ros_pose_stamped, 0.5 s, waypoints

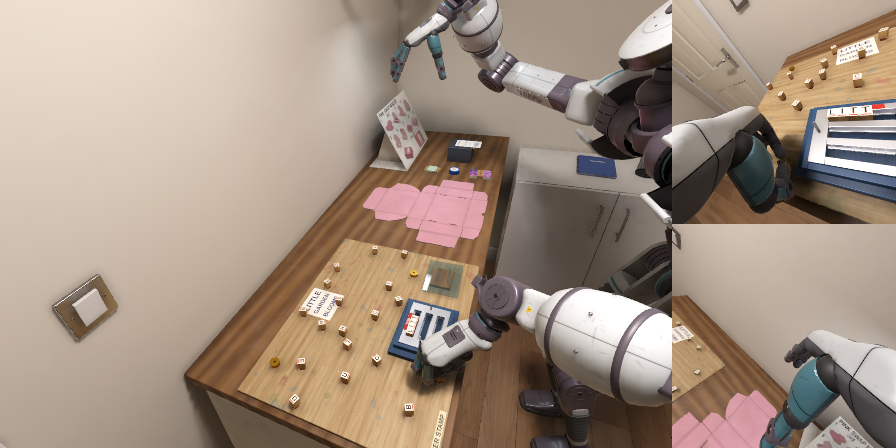R 620 -311 1375, 0 0 -100, 100 0 0, 119, tips 21 -14 152, 30 130 154, 6 130 155. L 559 408 890, 0 -1 -100, -92 -40 0, 4, tips 24 -40 133, 27 -73 135, 9 -54 92. Base. Camera 642 915 1644, 19 -81 -56, -98 -18 -8
right_pose: {position: {x: 0.6198, y: -0.3109, z: 1.3750}, orientation: {x: 0.707, y: 0.707, z: 0.001, w: 0.001}}
right_gripper: {position: 0.1190}
right_thumb: {thumb_x: 0.0213, thumb_y: -0.0136, thumb_z: 0.1519}
right_index: {index_x: 0.0300, index_y: 0.1296, index_z: 0.1536}
right_middle: {middle_x: 0.0057, middle_y: 0.1302, middle_z: 0.1545}
left_pose: {position: {x: 0.5588, y: 0.4078, z: 0.8899}, orientation: {x: 0.836, y: -0.549, z: 0.002, w: 0.002}}
left_gripper: {position: 0.0035}
left_thumb: {thumb_x: 0.0241, thumb_y: -0.0396, thumb_z: 0.1327}
left_index: {index_x: 0.0269, index_y: -0.0728, index_z: 0.1349}
left_middle: {middle_x: 0.0085, middle_y: -0.0543, middle_z: 0.0918}
base: {forward: 0.0000, left: 0.0000, turn_left: 0.000}

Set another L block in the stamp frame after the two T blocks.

right_pose: {position: {x: 0.6197, y: -0.3109, z: 1.3752}, orientation: {x: 0.707, y: 0.707, z: 0.001, w: 0.001}}
left_pose: {position: {x: 0.5640, y: 0.3912, z: 0.9422}, orientation: {x: 0.818, y: -0.576, z: 0.004, w: -0.003}}
left_gripper: {position: 0.0004}
left_thumb: {thumb_x: 0.0253, thumb_y: -0.0469, thumb_z: 0.1308}
left_index: {index_x: 0.0279, index_y: -0.0664, index_z: 0.1326}
left_middle: {middle_x: 0.0086, middle_y: -0.0537, middle_z: 0.0839}
base: {forward: -0.0001, left: 0.0000, turn_left: 0.000}
